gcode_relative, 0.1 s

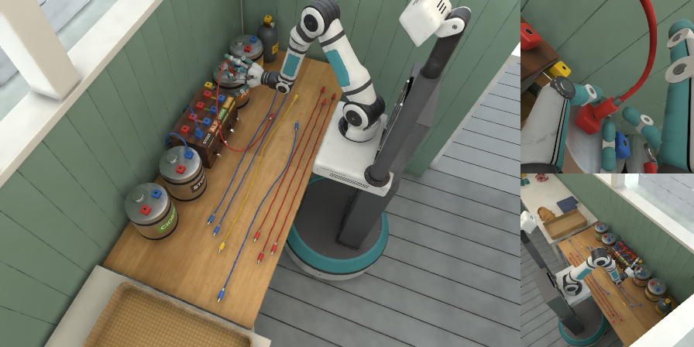R 655 -133 227, 100 0 -7, 0 -100 -4, 42, tips 0 -24 144, 100 -32 140, 17 23 144, -18 29 145, -113 -37 128. Base. Camera 66 958 1395, 20 -47 -86, -92 -38 0

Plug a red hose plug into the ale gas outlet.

G91 G1 X0.0 Y0.0 Z0.0 A0.0 B0.0 C0.0 S46.1
M100 (ring) 3.1 -4.6 -0.8
